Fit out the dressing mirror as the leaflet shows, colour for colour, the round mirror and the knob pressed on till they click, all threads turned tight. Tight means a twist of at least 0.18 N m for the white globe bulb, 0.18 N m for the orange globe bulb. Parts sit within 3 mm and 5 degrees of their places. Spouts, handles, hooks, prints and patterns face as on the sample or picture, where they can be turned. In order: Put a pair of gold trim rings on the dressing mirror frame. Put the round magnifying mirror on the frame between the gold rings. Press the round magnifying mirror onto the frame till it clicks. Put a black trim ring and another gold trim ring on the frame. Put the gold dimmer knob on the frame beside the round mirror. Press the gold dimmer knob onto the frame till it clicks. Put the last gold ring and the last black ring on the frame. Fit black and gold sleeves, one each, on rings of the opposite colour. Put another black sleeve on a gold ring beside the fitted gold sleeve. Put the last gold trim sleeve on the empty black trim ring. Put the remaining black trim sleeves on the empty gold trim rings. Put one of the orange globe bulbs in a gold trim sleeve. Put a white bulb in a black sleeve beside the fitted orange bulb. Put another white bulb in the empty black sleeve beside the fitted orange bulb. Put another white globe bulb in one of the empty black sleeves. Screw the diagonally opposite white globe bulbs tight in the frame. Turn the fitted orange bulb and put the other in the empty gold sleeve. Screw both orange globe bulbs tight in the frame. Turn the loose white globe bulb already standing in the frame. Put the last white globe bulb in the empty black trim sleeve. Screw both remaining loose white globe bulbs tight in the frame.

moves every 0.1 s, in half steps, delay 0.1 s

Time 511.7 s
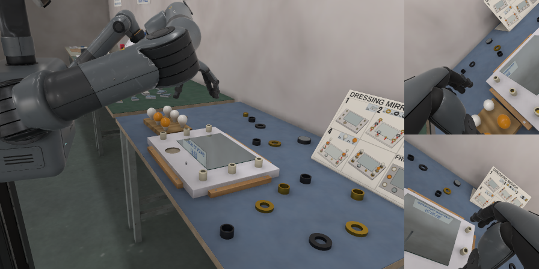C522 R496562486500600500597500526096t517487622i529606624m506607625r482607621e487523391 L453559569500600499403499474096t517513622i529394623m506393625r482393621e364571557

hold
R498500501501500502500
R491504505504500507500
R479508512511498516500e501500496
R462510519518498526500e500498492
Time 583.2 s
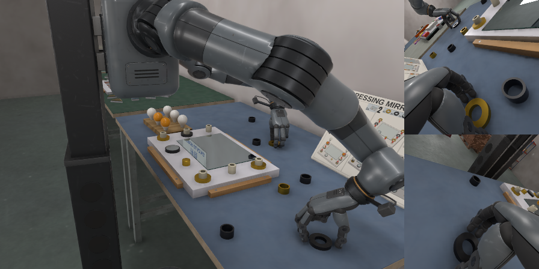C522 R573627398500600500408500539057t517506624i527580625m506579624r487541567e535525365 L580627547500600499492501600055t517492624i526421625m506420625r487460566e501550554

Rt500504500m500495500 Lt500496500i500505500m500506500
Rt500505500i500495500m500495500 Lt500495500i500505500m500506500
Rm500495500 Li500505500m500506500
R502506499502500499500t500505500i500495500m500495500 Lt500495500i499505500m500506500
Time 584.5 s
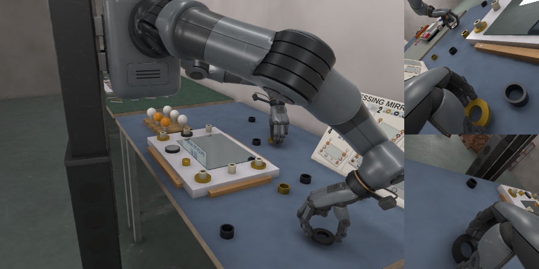C522 R571621401500600501408499538048t516508624i526571625m506573625r487541567e534520362 L577621548500600499494501600044t517489624i526427625m506429625r487460562e492553562

R451472585500494500500t501517499i500495498m500494498 L409470524500518500500
R449480591500494500500t501514499i499493498r500500497e511496509 L401476526498518501500r500499497
R451482591500494500500t501515499i499491499m500492498r500500497e514498513 L403476526498518501500
R451482591500494500500r500500497e518504518 L403478526499520502500
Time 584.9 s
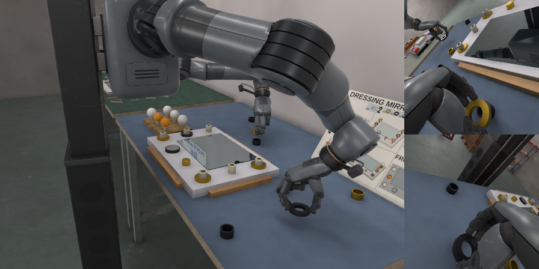C522 R561615420500600500406500534045t517511624i526572624m506572624r487541563e535519363 L557614554501600499507501600044t517489624i526428625m506429625r487459558e472555573

R449480591501494502500r500500497 L399478527501520502500r500499499
R447482590501494502500 L399478527501520502500
R447482590502494499500t501513499i499493498m500494498r500501497 L401478526499520502500
R449482591502494499500t501511499i500494498m500495498 L405480525499518502500
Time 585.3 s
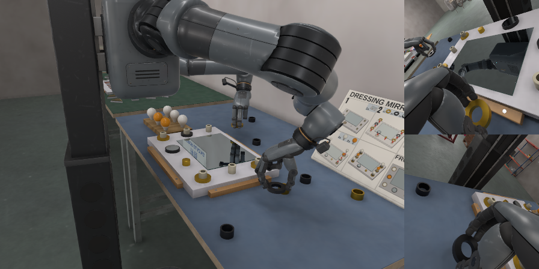C522 R550611440500600500404500529044t516510624i526571625m506571625r487541560e540522368 L535609559500600500522500598044t517489624i526428625m506429625r487458557e455551580

R449482591500494500500r500501498 L411486523498516501500
R451482589500494500500t501513499r500501498e531518551 L431496520498514501500
R449482591500494500500t501515499i499493499m500494499 L450502514501510502500e465478510
R452484588500494500500t501516499i499492499 L475504507501506502500e485486506
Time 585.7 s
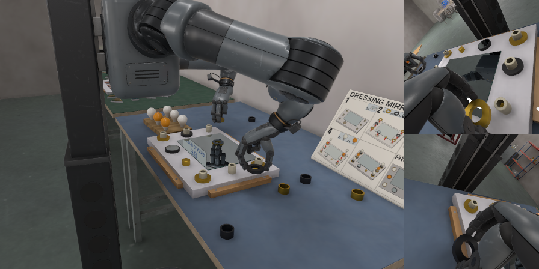C522 R538607460500600500403500525045t516510624i526571624m506571624r486542557e546527380 L518607564501600500533500594044t517489624i526428625m506429625r487458557e442546583

R456488579
R464496564502496501500m500493498
R473504545t501513499i499493498m500494498
R486506523t501511499m500495498
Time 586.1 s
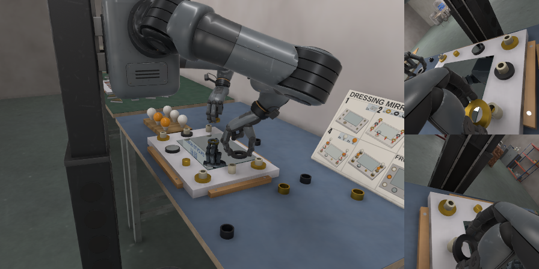C522 R530605476499600500402499521045t516511624i526571625m506571625r486543556e550532391 L516607565500600500535500594044t517489624i526428625m506429625r487458557e441545583

R495502505500500500500
Rt501513499m500494498
Rt502515499
R501502498t502516499i499493499 L498500501
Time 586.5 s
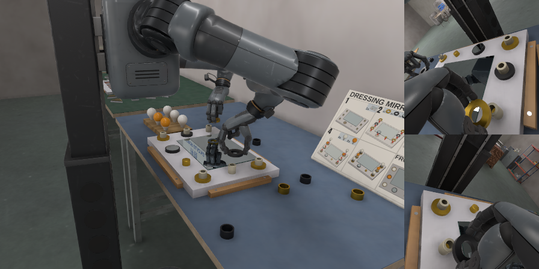C522 R528606478499600500402499521045t516510624i526571625m506571624r486543556e550532392 L516607565500600500535500594044t517489624i526428625m506429625r487458557e442545583

R494508487502500499500 L488506501
R488516474504500501500 L476512503
R485520471504500501500i499492498m500493498 L471514502
R487520477504500501500 L477514500501500502500
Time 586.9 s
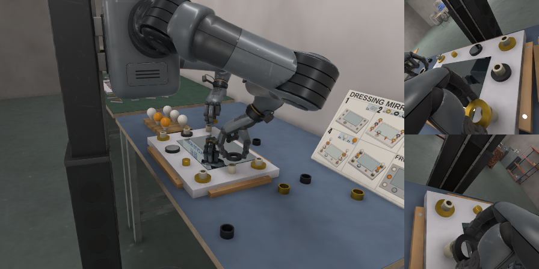C522 R526609474499600502402499521044t517510624i526571625m506571624r486543556e548533387 L512609565500600500535501594044t517489624i526428625m506429625r487458557e438545583

R494518485 L487514499
R499516496 L496514501
R500514500 L501514502
R500514500 L500514500
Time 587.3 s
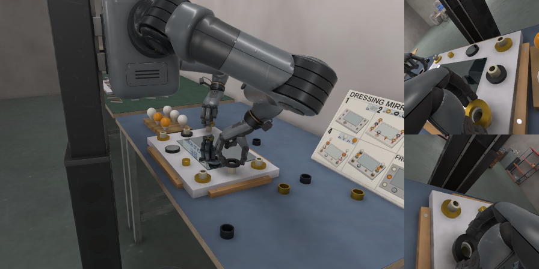C522 R526613472499600503402498521044t517510624i526571625m506571624r486543556e547534386 L510613565499600500534501594044t517489624i526428625m506429625r487458557e437545583

R500516500 L499518498
R500520500 L499520498
R500522500 L500522500
R500522500 L500522500
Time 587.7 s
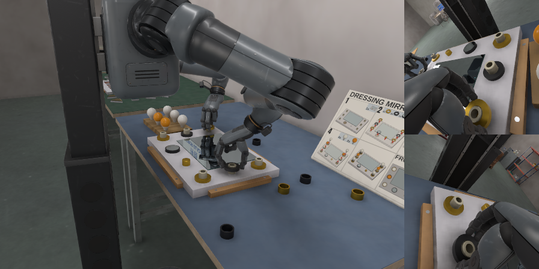C522 R526617472499600503402498521044t517510624i526571625m506571624r486543556e547537387 L510617565499600500534501594044t517489624i526428625m506429625r487458557e438547582

R500516500 L500516500
R500510500 L500510500
R500506500
hold
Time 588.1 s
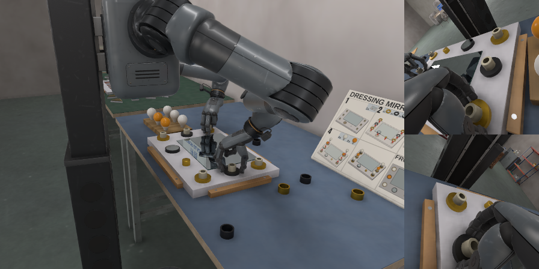C522 R526619472499600503402498521044t517510624i526571625m506571624r486543556e546538388 L510620565499600500534501594044t517489624i526428625m506429625r487458557e438548581

hold
R500500500t500508499i500496499m500497499 Lt500492499i500504499m500504499
Rt500501500i500500501m500499500 L502498499t500501500i500501500m500501500
R499498498t500499500i500501500m500501500 Li500499500m500499500
Rt500499500i500501500m500502500 L500498500t500501500i500498500m500498500
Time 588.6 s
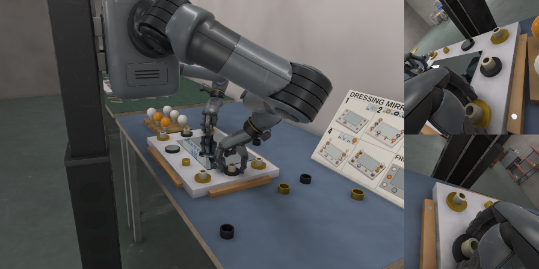C522 R526619472499600503402498521047t517509623i526572625m506572625r486543556e546538387 L510619565499600500534501594046t516491624i526428625m506429625r487458557e439548581

Rt500498500i500502500m500502500 Lt500501500i500497500m500497500
R500498500t500498500i500503500m500503500 Lt500502500i500497500m500497500
R500496500t500493500i501512500m500512500r500499504 L500496500t500506500i501489500m500488500r500501504
R500492500t500495500i501513500m500513500r500499505 L500492500i501488500m500487500r500502506
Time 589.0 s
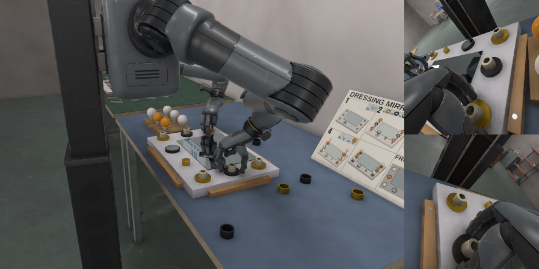C522 R526619472499600503402498521052t517507624i526575625m506575625r486543556e546538387 L510619565499600500534501594052t516493624i526424625m506425625r487458557e438548581

R500478500t500499500r500500506 L500478500t501502500r500502506
R504462499t500503500r500499505e506478492 L502462501500496500500t501498500r500501505
R524450495500512500500r500499505e505464480 L513450515500480500500t500497500r500500504
R547448489500524500500 L528450532500462500500
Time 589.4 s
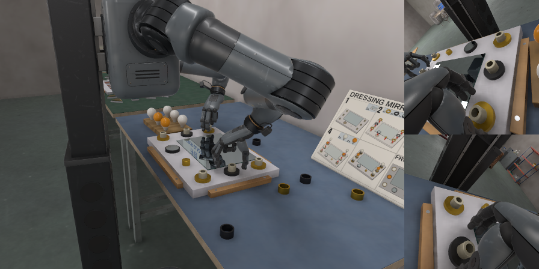C522 R526613472499600504403498522066t517505624i527587625m506587625r487541564e547533385 L511613566499600500532500595066t517496624i527413625m506413625r487460565e437545583

R572464484500530500500t500501500 L544466546500452500500
R590486479499532502500 L553486556500450500500t500499500
R597500476499534502500 L559498560499450498500
R599508476498534501500 L559506562499450498500
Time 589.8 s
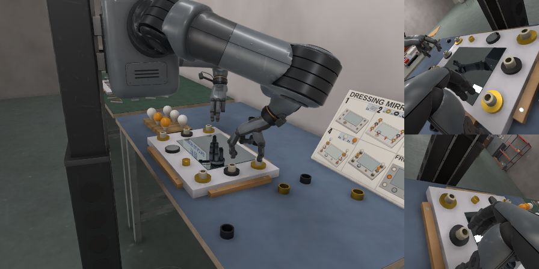C522 R543606468499600503410498544065t517506624i527587625m506587625r487541566e545528378 L521607576499600499496500600064t517494624i527413625m506413625r487460566e440545583

R597510474500532500500 L557508561499450498500
R597508474500532500500e501492498 L557510561499450498500
R597510474498534501500 L557510561499450498500
R599510476498534499500 L559510560502450499500
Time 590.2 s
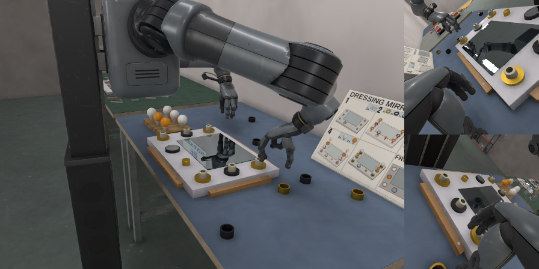C522 R565608462499600503424497565065t517506624i527587625m506587625r487541566e545527378 L533609589500600498459502591064t517494624i527413625m506413625r487460566e447548582

R597510476499532498500 L559510562502450499500
R595508477500532500500 L557510561501450498500
R595508477500534500500 L557510561501450498500
R597510476500534500500 L559510560501450498500
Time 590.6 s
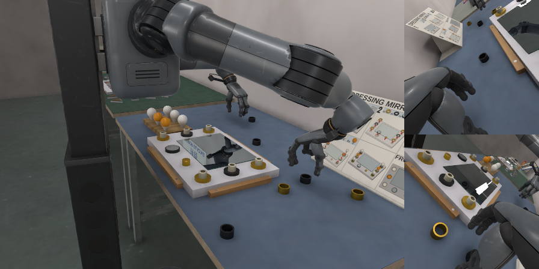C522 R586610457499600503443497582065t517506624i527587625m506587625r487541566e546529381 L546611603501600498428502569064t517494624i527413625m506413625r487460566e455549581

R597510476500532500500e516506535 L559510560501450498500
R595510477499532498500 L556510559502450499500
R591512478499532498500 L556512559502450499500
R584514480498530501500 L553516556503452497500
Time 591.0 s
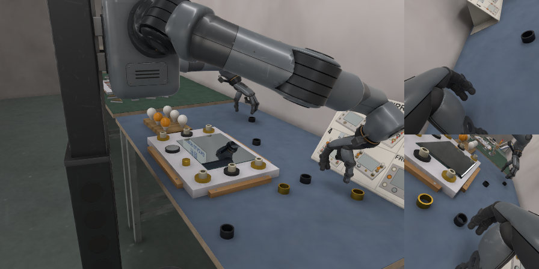C522 R607613452499600503466497594065t517506624i527587625m506587625r487541566e550532390 L559613616501600498407502537064t517494624i527413625m506413625r487460566e466549579

R564518484498522501500 L544520544503462497500
R543520490499516498500 L530520531504472499500
R519512495499508498500 L515512516502484499500
R505504496
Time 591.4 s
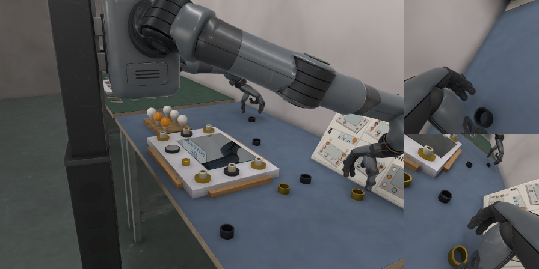C522 R620616449499600503481497598065t517506624i527587625m506587625r487541566e552535399 L567617624502600499401502512064t517494624i527413625m506413625r487460566e475549576

hold
hold
hold
hold
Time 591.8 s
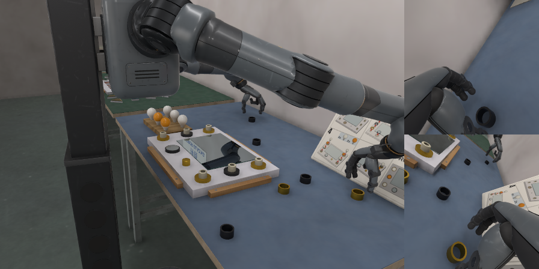C522 R620616448499600503481497598065t517506624i527587625m506587625r487541566e552535400 L567617624503600499401503511064t517494624i527413625m506413625r487460566e475549576

hold
L501500502
hold
L500500500
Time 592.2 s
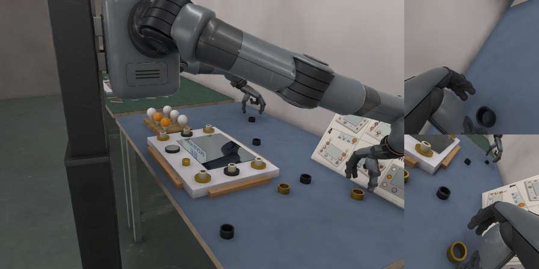C522 R620617448499600502481497598065t517506624i527587625m506587625r487541566e552535400 L568617625503600499401503511064t517494624i527413625m506413625r487460566e475549576

hold
hold
R498512499t500505500i500497500m500495500 L501514498t500495500i500503500m500505500
R496528499502500499500 L503528495
R498536499t500505500i500497500m500495500 L505534495t500495500i500503500m500505500
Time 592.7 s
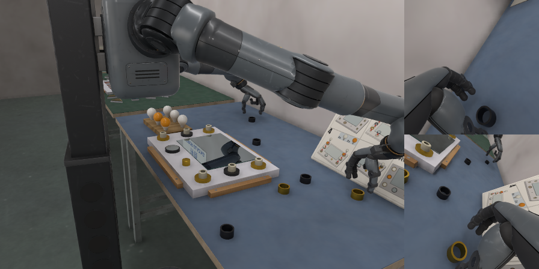C522 R620619448499600503481497598060t517508624i527585625m506584625r487541566e551536401 L568619624503600499401503511060t517491624i527414625m506416625r487460566e477549575

R499534498t500504500i500496500m500495500 L503532497t500496500i500504500m500505500
R499524498t500504500m500495500 L502526499t500496500m500505500
R500516500t500504500i500496500m500495500 L498518501t500496500i500504500m500506500
Rt500504500i500495500m500495500 Lt500496500i500505500m500506500
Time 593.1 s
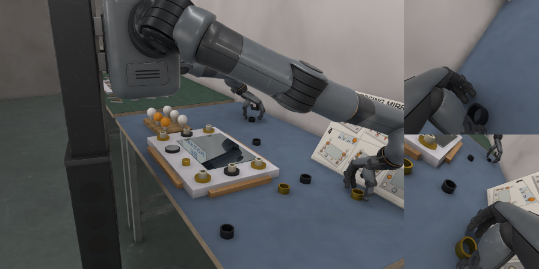C522 R619625448499600503481496598050t517513624i527581625m506578625r487541566e551539407 L568626624503600499401503511049t517486624i527419625m506422625r487460566e481549573

R500502500t500504500i500495500m500495500 Lt500496500i500505500m500506500
Rt500504500i499494500m500495500 L499500498t500496500i499506500m500506500
Rt500504500i499494500m500495500 Lt500496500i499506500m500506500
Rt500504500i499493500m500495500 Lt500496500i499506500m500506500
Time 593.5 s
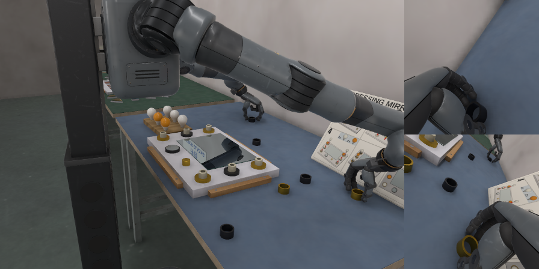C522 R619626448499600503481497598039t517518624i526574625m506572625r487541566e551539408 L568626623503600499401503511037t517482624i526425625m506430625r487460566e481549573

Rt500504500i499493500m500495500 Lt500496500i499507500m500506500
Rt500504500i499493500m500495500 Lt500495500i499507500m500503500
Rt500501500m500495500 Lt500500499i499507499m500500499
Ri500497499m500499500 Lt500498500i500502500m500503499
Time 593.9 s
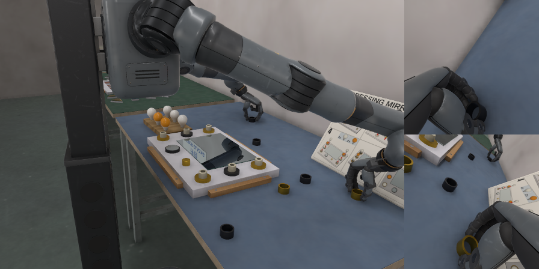C522 R619626448499600503481497598030t517521624i525567626m506566625r487541566e551539408 L568626623503600499401503511029t517479624i525433625m506434626r487460566e481549573

Rt501508499i500495499m500498499 Lt501491499i500504499m500506498r500500499
R500498500t501515497i499493498m500496498r500500497 L500498500t501484497i500506498m500508497r500500497
R500496500t502519496i499491497m500494497 L500496500t501481496i499508498m500508497
R500484500t501517496r500500497 L500484500i499508498m500508497r500500497
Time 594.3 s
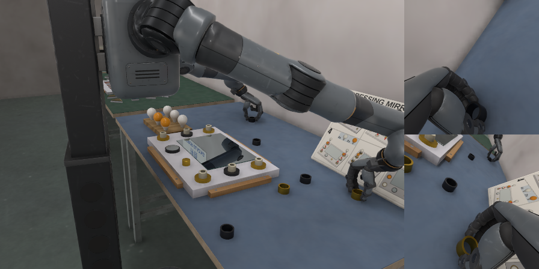C522 R620625448499600503481497598028t517522624i525566625m506565625r487541564e551539407 L568626623503600499401503511027t517479624i525434625m506436625r487460564e481549573

R496470501t502518496i499489497m500493497r500500497 L497470497r500500497
R475460507500496500500m500493498e495474423 L480458483500504500500r500500497e432508526
R446458515500492500500t502517496r500500497e488468408 L462456463500508500500r500500497e404510529
R417464522500488500500e481472412 L442462444499512498500
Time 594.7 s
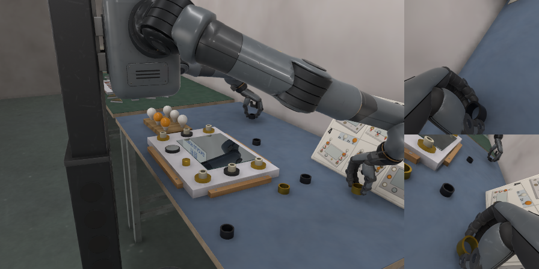C522 R616619449500600503479497598027t516522624i525566625m506565624r487541561e550534393 L566620621502600500401502513027t517478624i525434625m506436625r487460561e467551578

R402472528502484499500r500501497e476474424 L431468432498516499500t502483496r500499497
R397478532502484501500e479476440 L427476427498516501500
R397482532501484502500e482478453 L429478427498516501500
R399484533501484502500r500501498e483480463 L428480429498516501500r500499499
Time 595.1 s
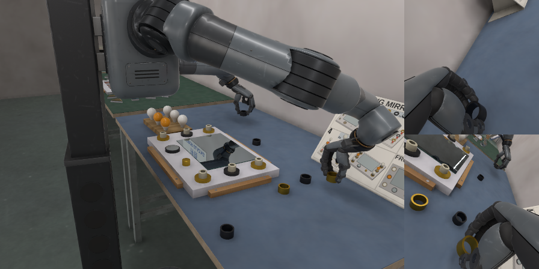C522 R595613455500600503469497595027t516522624i525566625m506565624r487542558e545528378 L551613607502600500403502523027t517478624i525434625m506436625r487459557e443551580

R397482533501484502500e485480469 L428478429498516501500
R397482532501484502500e489482476 L427478427498516501500
R399482531500484500500 L425478428498518501500
R401482530500484500500 L426478430499518498500
